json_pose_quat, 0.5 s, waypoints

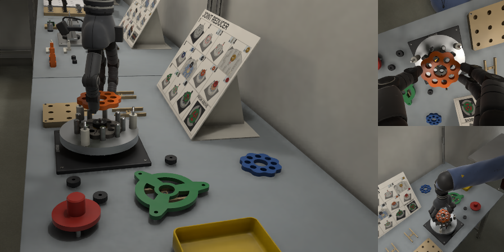R 489 -479 134, 0 0 -100, 61 79 0, 84, tips 0 -54 176, 15 53 178, -15 52 178. Base. Camera 140 -1259 450, 56 72 -41, 81 -58 8
{"arm": {"position": [0.489, -0.479, 0.134], "rotation": [0.001, 0.323, 0.946, 0.001], "gripper": 0.084, "thumb": [0.000, -0.054, 0.176], "index": [0.015, 0.053, 0.178], "middle": [-0.015, 0.052, 0.178]}, "base": [0.000, 0.000, 0.000]}

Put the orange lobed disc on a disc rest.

{"arm": {"position": [0.598, -0.372, 0.127], "rotation": [0.000, 0.320, 0.947, -0.002], "gripper": 0.069, "thumb": [0.000, -0.041, 0.175], "index": [0.015, 0.043, 0.177], "middle": [-0.015, 0.043, 0.177]}}
